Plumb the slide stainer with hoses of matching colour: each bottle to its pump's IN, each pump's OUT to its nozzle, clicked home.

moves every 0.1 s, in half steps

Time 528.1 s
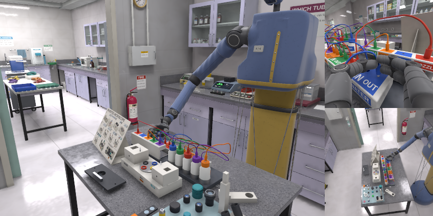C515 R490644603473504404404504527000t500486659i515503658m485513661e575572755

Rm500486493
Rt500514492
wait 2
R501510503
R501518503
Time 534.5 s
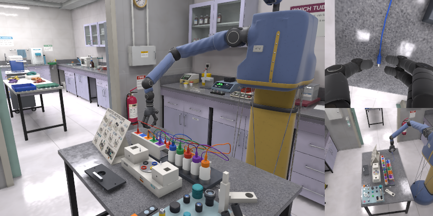C515 R475657679500600500435500424028t500474658i515525660m485525660e531514753

R506504496500502500500t500503500i500499500m500499500
R508514493500504500500t500507497i500495498m500496498
R509524491500506500500t500503500i500499500m500499500
R506528492t500506498i500495498m500496499
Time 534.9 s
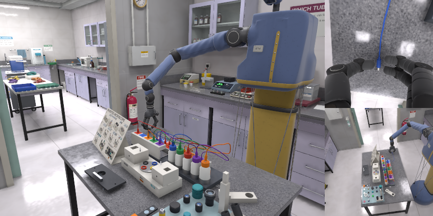C515 R476661677501600500433500426021t500479657i515522659m485523659e532518752

R505530496501502503500t500509496i500493497m500493497
R504530497t500511495i500491496m500491496
R503524499t500497502i500500501m500500501
R503516499t500491504i500505503m500504503
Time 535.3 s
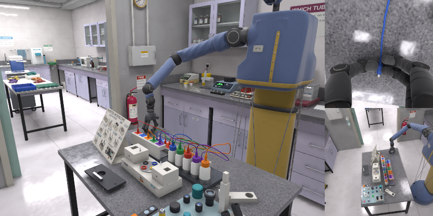C515 R476667677500600500432500426010t500485655i515516657m485518658e533524751

R503508499t500489506
Rt500495502m500503502
Rt500497502i500503502m500503502
Rt500497502i500503502m500503502
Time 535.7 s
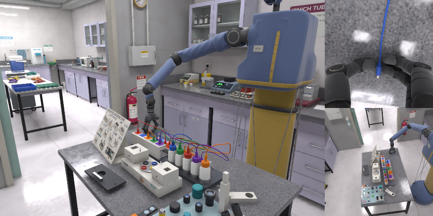C515 R476668677499600500433500426018t500479657i515519659m485520659e533525751

Rm500503503
Rt500497503i500504503m500504503
Rt500497503
Rt500497503
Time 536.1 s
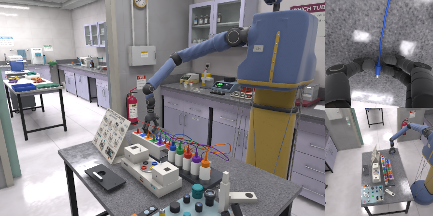C515 R476668677499600500433500426019t500478658i515520660m485520660e533525751

hold
Rt500496502i500504502m500504502
R502502501
R500496500
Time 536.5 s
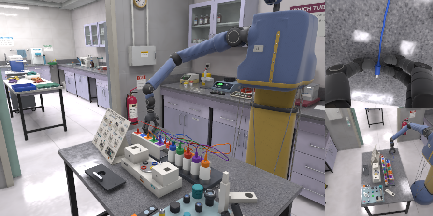C515 R476668677499600500433500426022t500477659i515521660m485521660e533525751

Ri500504502m500504502
R499500497m500503502
R501502498t500499501
R501504498t500500501i500502501
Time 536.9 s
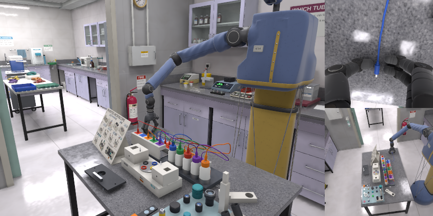C515 R476667676499600500433500426025t500475659i515522661m485522661e533525751

Rt500506500i500495500m500495500
R502504501m500494500
Rt500505499i500494499m500494499
Rt500504500i500495500m500494500
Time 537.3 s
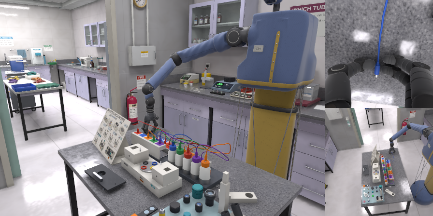C515 R475668676499600500433500426015t500480659i515518660m485517660e533525750

Ri500495500m500495500
Rt500503500i500495500m500495500
Rt500503500i500495500m500495500
Rt500499500i500495500m500501500
